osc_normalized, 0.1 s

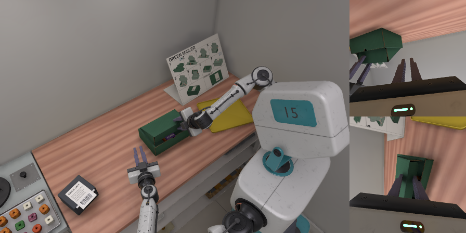R 576 -48 121, 67 -12 -73, -72 12 -68, 36. L 587 206 140, 85 -48 -21, 49 87 -1, 16. Base. Camera 2 571 1108, 47 -48 -74, -72 -69 0

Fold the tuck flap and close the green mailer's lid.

[-0.004, -0.009, -0.014, 0.020, 0.039, 0.000, 0.44, 0.000, 0.000, 0.000, 0.000, 0.000, 0.000, 0.75, 0.000, 0.000, 0.000]
